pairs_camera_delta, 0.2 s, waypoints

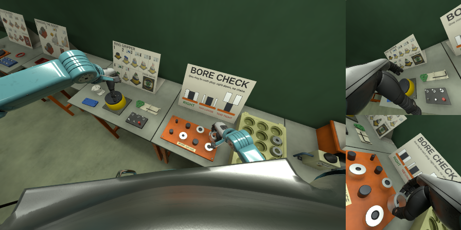R 233 112 681, 0 53 85, 0 -84 53, 42, tips 16 17 124, 22 74 125, 4 75 125. L -258 -117 565, 0 53 85, 11 84 -53, 96, tips 15 12 123, 21 -106 124, 4 -106 125. Base. Camera 1623, 0 -53 -85

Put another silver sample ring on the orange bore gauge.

R: position x=-45 y=-30 z=+19 rotation rx=+0.0 ry=-4.9 rz=-6.9 grip=-15 thumb thumb_x=+4 thumb_y=+39 thumb_z=-14 index index_x=-2 index_y=-26 index_z=-8 middle middle_x=+0 middle_y=-14 middle_z=-5 | L: position x=+0 y=+0 z=+0 | base forward=+0 left=+0 turn_left=+0.0
